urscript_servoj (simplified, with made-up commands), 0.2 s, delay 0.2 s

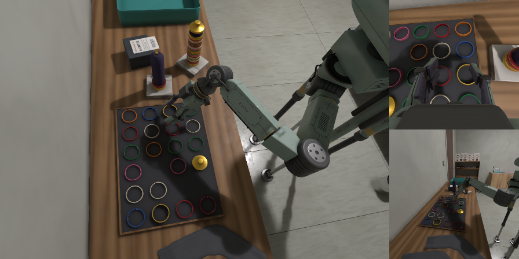R joints -54 98 82 116 116 76 119, 817 -33 79, 65 1 -76, -6 -100 -7, 68. Torso joints 560. Base. Camera 881 383 841, -17 -39 -91, -98 20 9
servoj([-0.9473, 1.7177, 1.4289, 2.0287, 2.0255, 1.3262, 2.0701])
rq_move(110)
set_torso([0.560])
set_base([0.000, 0.000, 0.0000])

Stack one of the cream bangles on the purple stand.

servoj([-1.0273, 1.7317, 1.4662, 1.9227, 2.0555, 1.3676, 2.0152])
